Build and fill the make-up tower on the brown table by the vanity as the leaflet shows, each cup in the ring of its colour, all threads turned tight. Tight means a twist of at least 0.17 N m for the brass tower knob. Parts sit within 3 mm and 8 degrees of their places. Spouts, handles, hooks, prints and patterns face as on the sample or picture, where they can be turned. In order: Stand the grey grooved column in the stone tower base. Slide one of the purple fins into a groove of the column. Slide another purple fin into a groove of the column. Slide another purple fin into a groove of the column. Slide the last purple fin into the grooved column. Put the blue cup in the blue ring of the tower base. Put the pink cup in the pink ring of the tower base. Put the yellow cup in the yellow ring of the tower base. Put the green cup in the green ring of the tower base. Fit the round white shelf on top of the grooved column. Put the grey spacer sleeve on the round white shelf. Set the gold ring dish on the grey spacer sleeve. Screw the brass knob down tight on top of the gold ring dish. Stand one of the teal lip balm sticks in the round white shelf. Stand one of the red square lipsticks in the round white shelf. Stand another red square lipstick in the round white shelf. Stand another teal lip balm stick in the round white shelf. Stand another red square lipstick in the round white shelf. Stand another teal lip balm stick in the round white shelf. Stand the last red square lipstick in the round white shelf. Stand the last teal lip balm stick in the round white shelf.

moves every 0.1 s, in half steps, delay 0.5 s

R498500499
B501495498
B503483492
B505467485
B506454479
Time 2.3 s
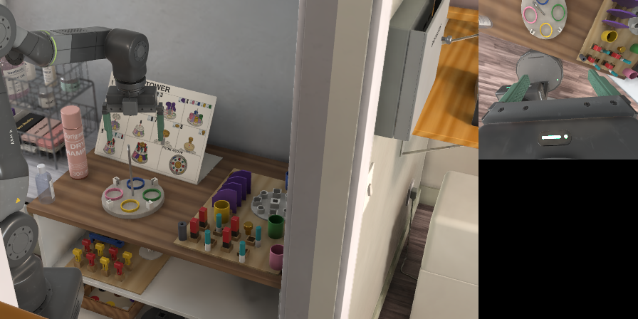C533 R439717594500600500600500501110e384620530

B507449477
B507452477
B506461481
B504475488
hold
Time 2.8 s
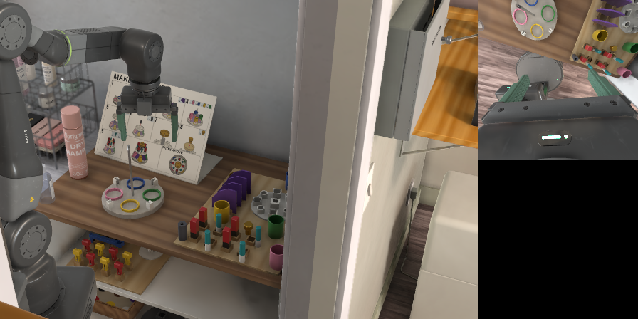C533 R455717594500600500600500497110e398620532

hold
hold
hold
R504500499
hold
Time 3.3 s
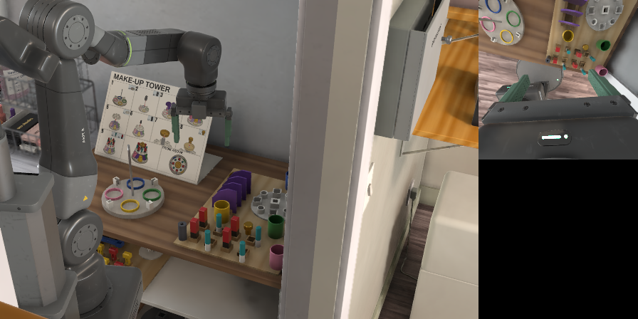C533 R479717592500600500600500491110e417620533

hold
R500498500
R505490504
R514484507498496499500
R536492519494492500500
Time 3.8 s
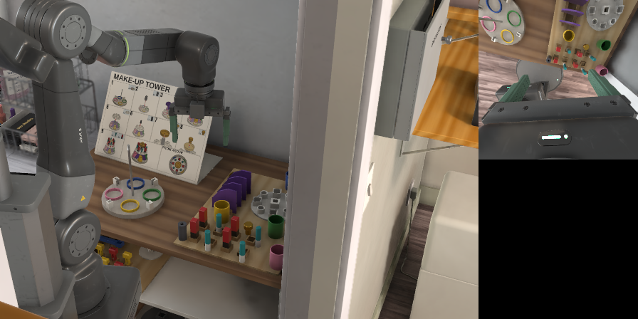C533 R478717592500600500600500491110e417620533

R557504532491490501460
R571518541489486501460
R579526542487484500460
R581534542488486498500
R579536542488486498460
R576536543488484498471
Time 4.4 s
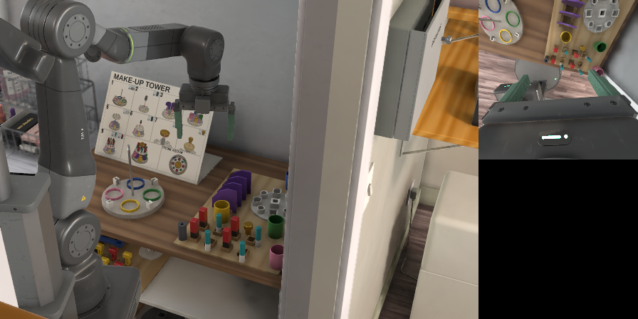C533 R482714594500600498600500494110e420621537

R579538542488484498500
R579540542489486496500
R577542541491486497500
R575542540491486497500
R575542540489486496500
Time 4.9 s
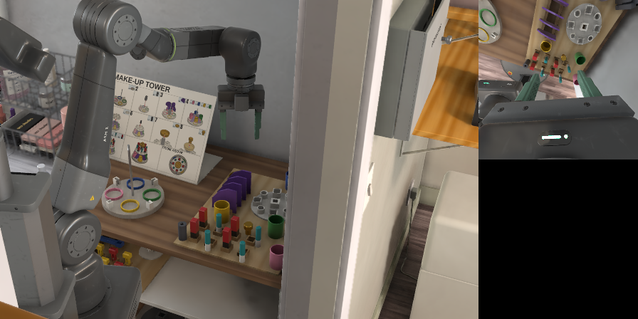C533 R504722606500599486600501508070e438630558

R575544540489486496500
R575546540491486495500
R574548538491486495500
R568552536491486495500
R559556531491488495500
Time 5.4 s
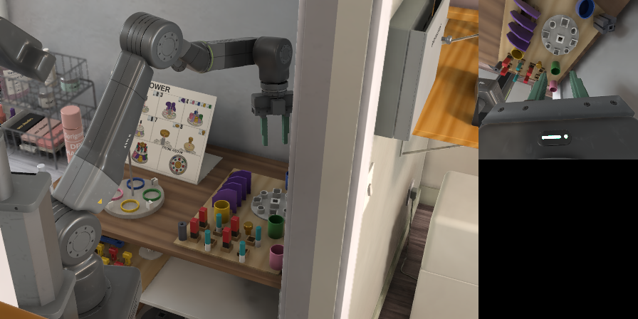C533 R526734618505597475598501522041e456647577

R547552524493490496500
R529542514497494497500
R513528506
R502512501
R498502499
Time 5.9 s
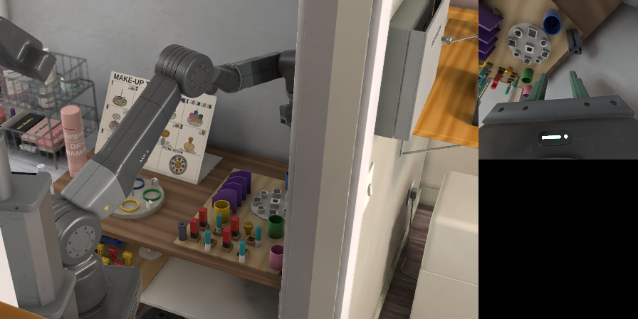C533 R547748629512594467594501535041e470672592

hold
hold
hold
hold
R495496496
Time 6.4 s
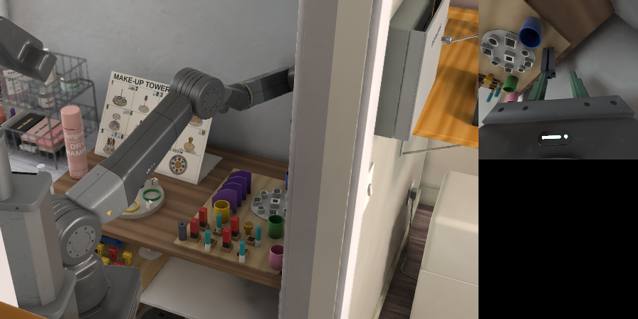C533 R554758633515592464592500539041e475687597

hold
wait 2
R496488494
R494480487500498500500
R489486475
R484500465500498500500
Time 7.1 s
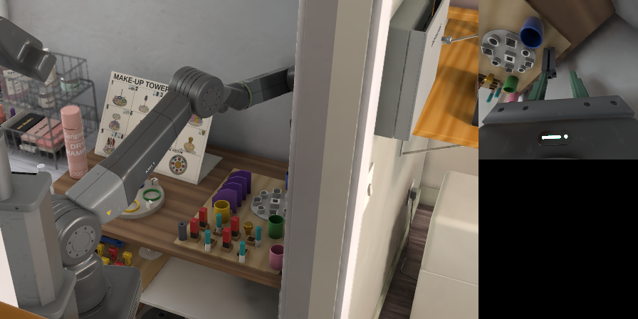C533 R554758633515592464592500539041e475686597

R486510472
R493516485
R496512494
R497502497
hold
hold
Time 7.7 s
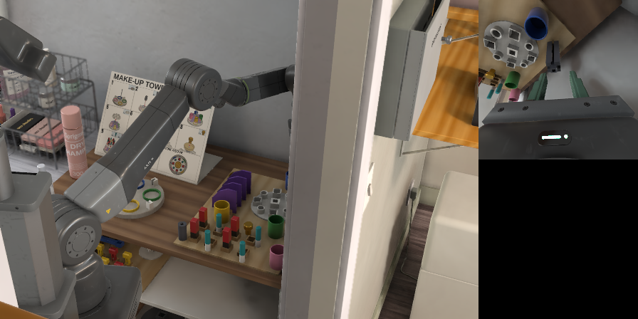C533 R552756627516592464592500540041e473677593

R498508499
R498520499498498499500
R499528497
R499528497
R498526499
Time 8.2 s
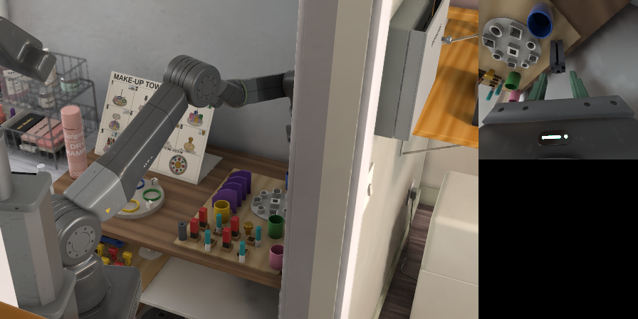C533 R551759626516592464592500540041e473677593

R498522499
R498512499
hold
hold
R497498497501500498481
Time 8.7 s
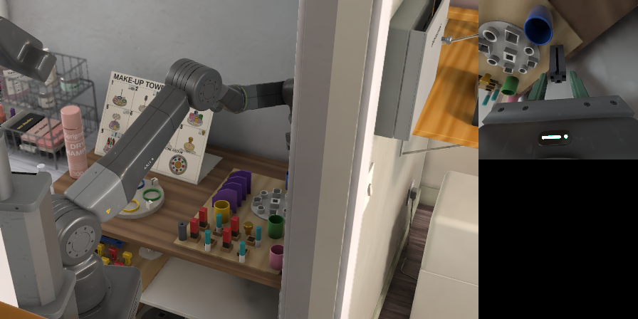C533 R551765626516592464591500541041e474679594

hold
R498498499
hold
hold
hold
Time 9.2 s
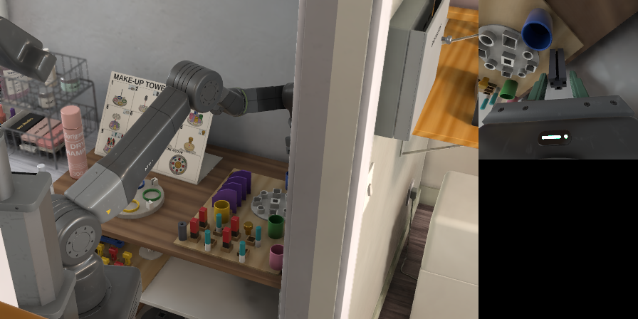C533 R551768626516592464591500541041e474681595

R499498497502500501492
hold
hold
hold
R498484499
R496468499500502500500
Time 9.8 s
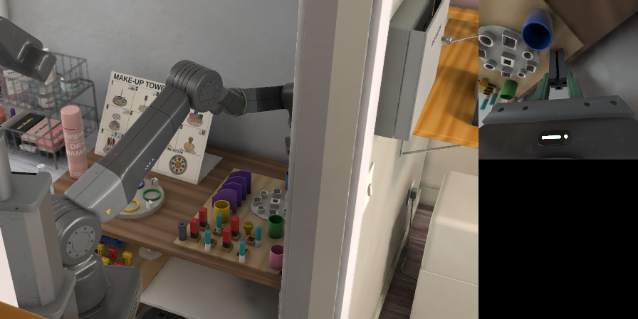C533 R551768627517592464591500541029e474681595

R484446499500504500500
R469432498500508500500
R444430498500514500500
R423436497500522500500
R412444497500526500500
R406450497499526502500
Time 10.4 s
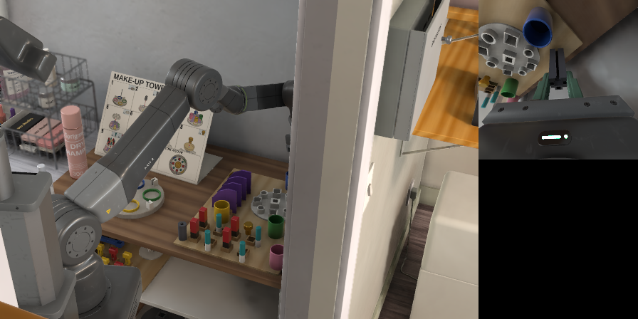C533 R551765627516592464591500541029e474679594

R404454497499526502500
R401458498500528500500
R399460497500528500500
R399462497500528500500
R399464497499530502500
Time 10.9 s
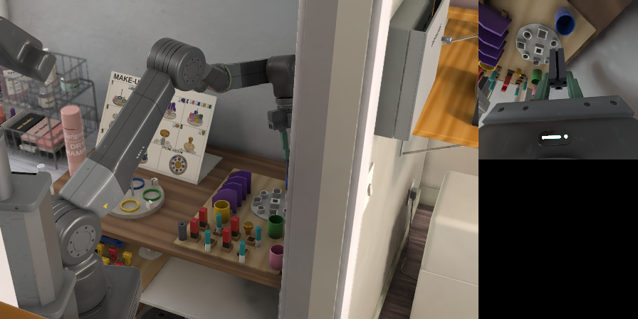C533 R535748626511592462597499526029e463664591

R399466499499530502500
R399468499499528502500
R397468499500528500500
R397470499500530500500
R397470499499530502500
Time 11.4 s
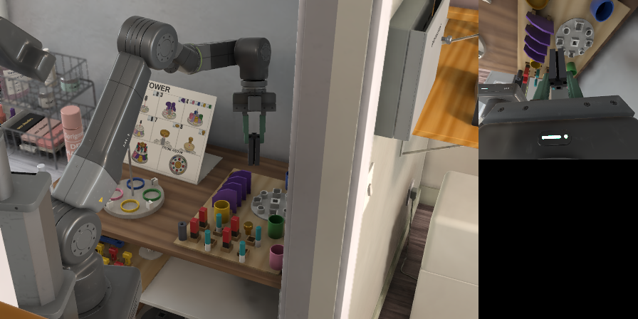C533 R505736626500592461600499497029e446647584

R399470499499528502500
R398472501502528501500
R396474500502530501500
R397474499500530500500
R396478500499530502500
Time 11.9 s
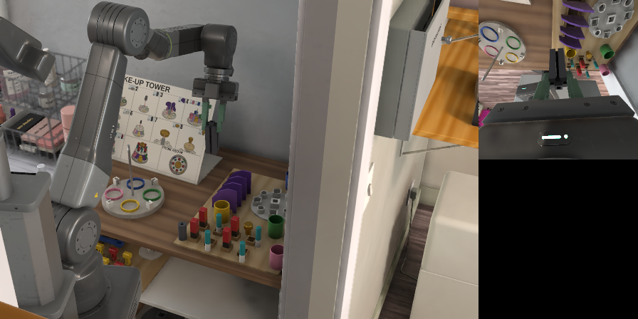C533 R480728626490592462596499473029e436639579

R398482501499528502500
R404490501500526500500
R417498501502524501500
R443508500501518503500
R471516499499510502500
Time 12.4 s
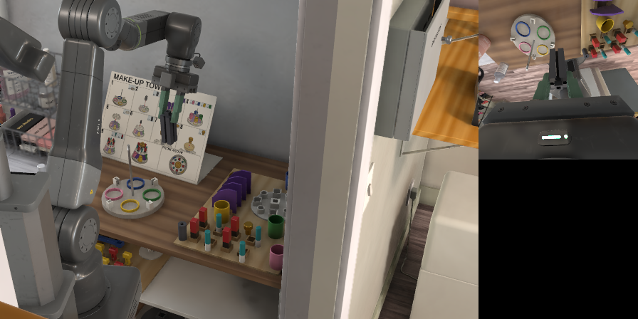C533 R449720626479592467583499445029e422630568

R490510499
R498502499
hold
hold
hold
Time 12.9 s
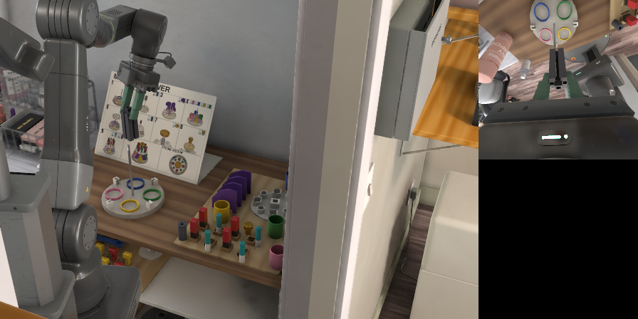C533 R429720626472592472571500429029e416628563

hold
R501500498
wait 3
R499508496
R499518496
R499516497
R501514498
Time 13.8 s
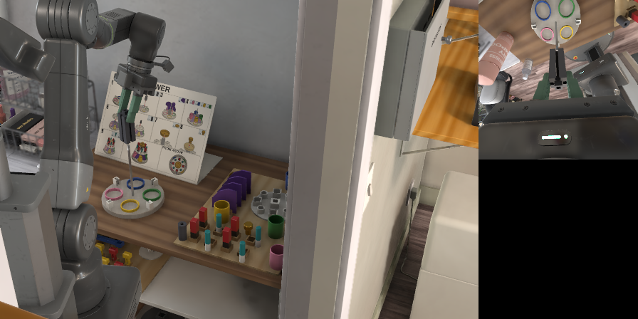C533 R427722627472592472570500428029e416628563

R501518498
R499528497
R499544497
R501558498
R501566498
R499566497
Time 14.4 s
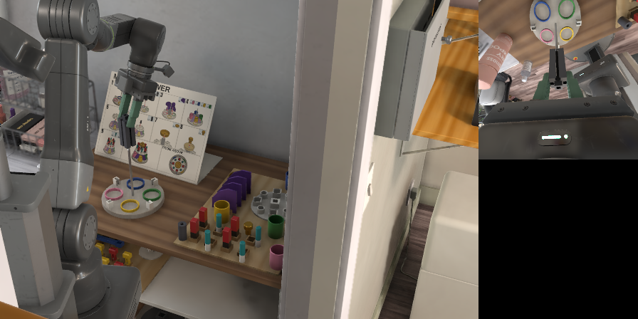C533 R428726626472592472570500428029e416629565

R499568497
R501568498
R501566498
R499564497
R499558497
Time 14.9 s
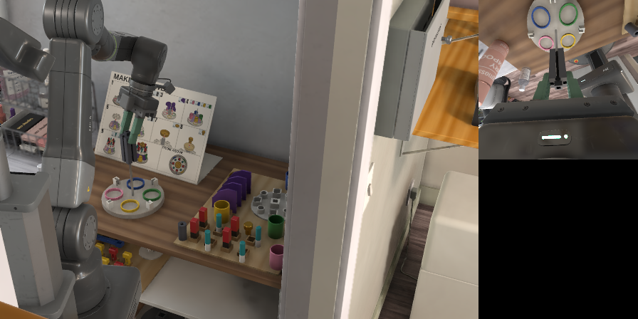C533 R428739626471592472570500428029e417632571

R499548497
R501530498
R500516500
hold
R499500497
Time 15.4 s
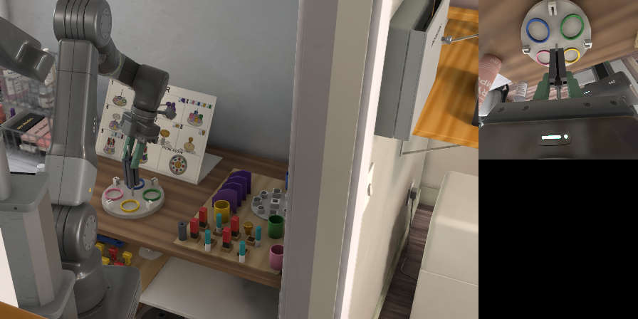C533 R428758626471592472570500428029e419638582

hold
hold
R501500498500500500510
hold
hold
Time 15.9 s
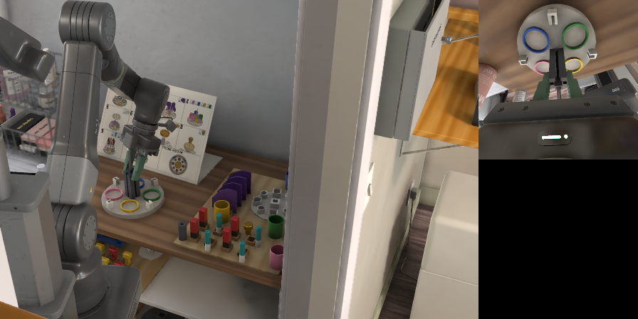C533 R428766626472592472570500428029e419642587

hold
hold
hold
R498486499
R498474499
R499466497
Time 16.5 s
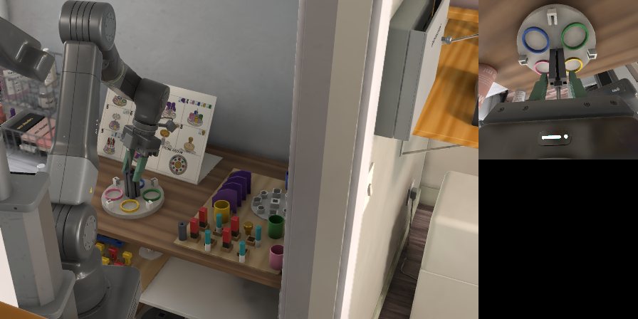C533 R428766626472592472570500428039e420642587

R501460498
R500448500
R503436499
R510420497503504499500
R520408498503512497500
R535416497504520495500
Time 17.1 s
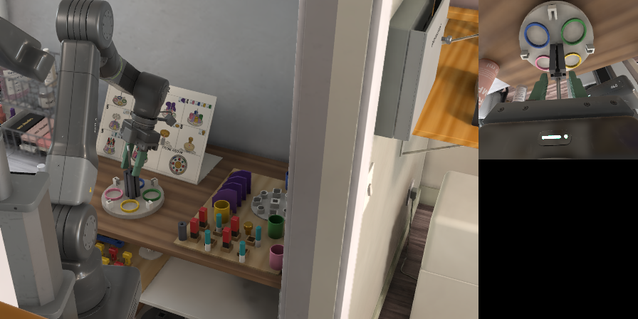C533 R428759626472592472570500428039e419639582

R550436496504526493492
R558460497505530491500
R561480495505532491500
R563496496506534489500
R563508496506534489492
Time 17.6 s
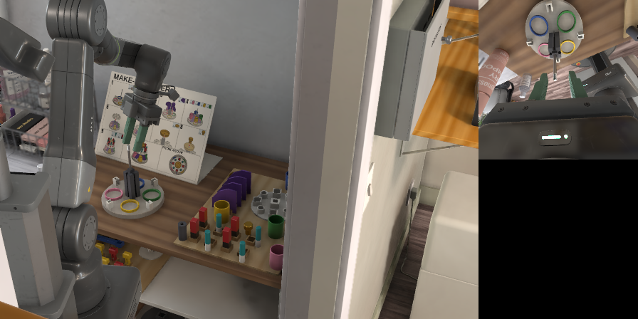C533 R432738626472593477563500422039e419631569

R563518494504534489492
R565522495502534488492
R565524495502534488493
R563526494503534486500
R563528494503534486500
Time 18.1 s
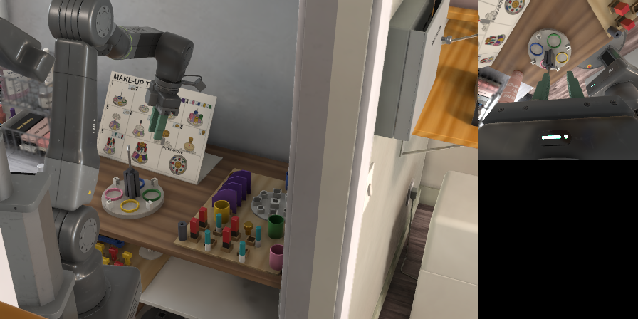C533 R448733625474596489539500408027e422628563

R564530492500532487500
R566532493500532487500
R565534495500534487500
R564540492498534489500
R562548492498532489500
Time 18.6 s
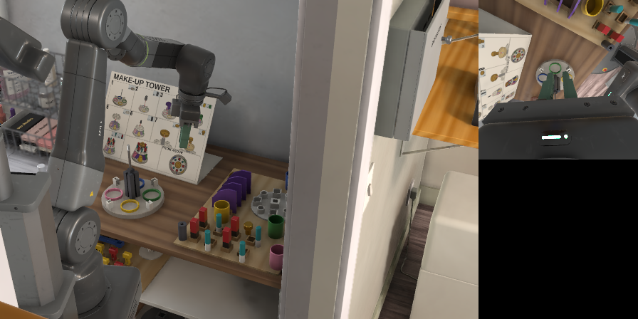C533 R466740624484599499507500400016e428630563

R556556492498530489500
R544560494497524490500
R527552496498514493500
R510536497499506496500
R501516496
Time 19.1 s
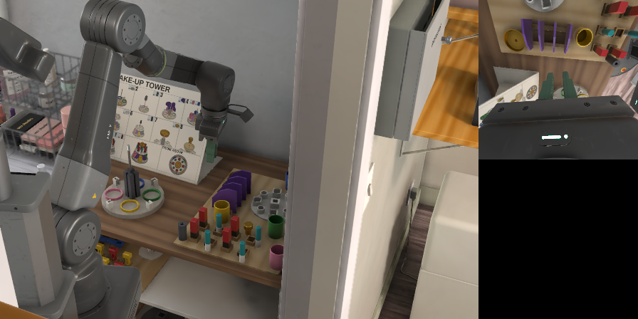C533 R484750623494600501475499403016e436634568

R499502497
hold
hold
hold
hold
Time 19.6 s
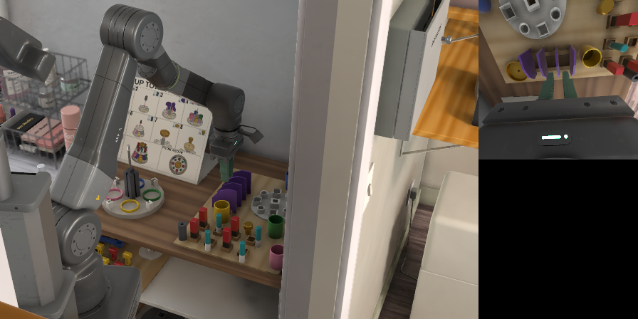C533 R493764622500600499460499409016e444641576

hold
R496496499
hold
R498498499
hold
R498500499
R498510499502500501500
R498522499
R498528499
R499530497
R499528497
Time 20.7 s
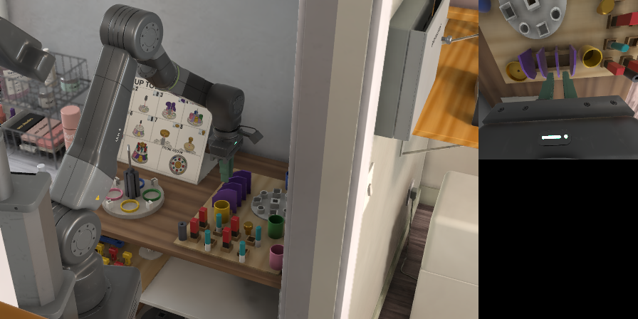C533 R493764622500600500460500408016e444641576

R497524497
R496514499
R498504499
hold
R499498497500500500484
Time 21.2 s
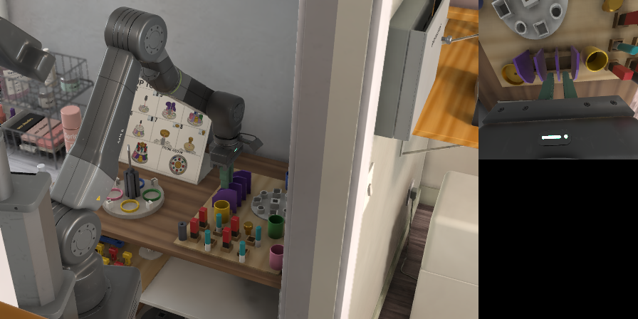C533 R493770622500600500460500408016e446644579

hold
hold
hold
hold
hold
hold
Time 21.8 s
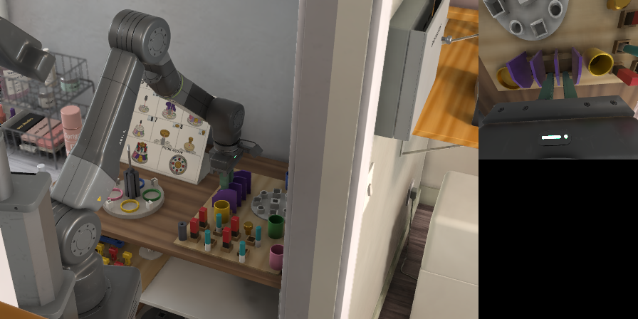C533 R493774622500600500460500408016e447645581

hold
R498484499
R498470499
R492454499500502500500
R482440502
R462428506500506500500
R440424509500510500500
R424428512500510500500
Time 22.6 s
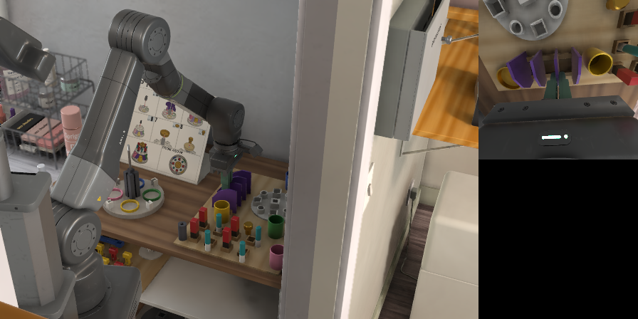C533 R493773622500600500460500408003e447645580

R415436513500512500500
R413442515500514500500
R410446516499514502500
R408448517501512503500
R406452516502512501500
